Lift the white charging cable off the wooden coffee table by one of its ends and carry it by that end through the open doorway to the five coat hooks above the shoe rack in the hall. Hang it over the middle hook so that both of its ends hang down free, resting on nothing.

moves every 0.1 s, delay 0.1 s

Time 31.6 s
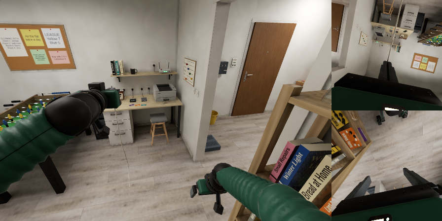C528 R545662346497594534400500491110e549556253 L449544370491515598400500490003e423560234 E495527

B569513482
B570513482
B570513481
B570513481
B569513482
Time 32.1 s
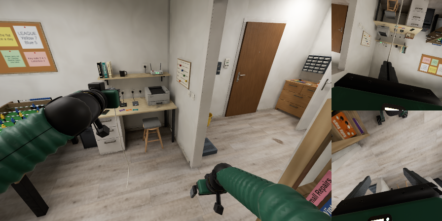C528 R545662346497594534400500491110e550556253 L449544370491516598400500490003e423560234 E495527

B567513483
B565513483
B563512483
B561512484
B557511485
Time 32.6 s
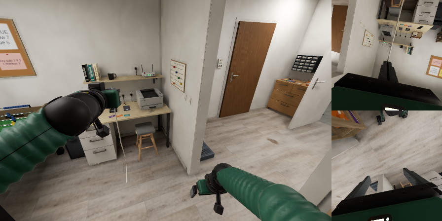C528 R545662346497594534400500491110e550556253 L449544370491516598400500490003e423560234 E495527

B553510485
B550509487
B546509488
B540508489
B535507491
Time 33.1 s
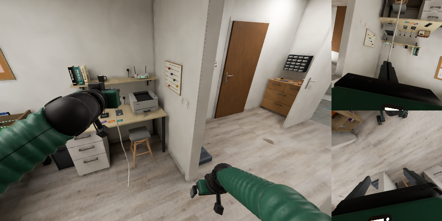C528 R545662345497594534400500491110e549556255 L449544370491516598400500490003e422560237 E495527

B530506492
B525505493
B519504495
B513503497
B508501498
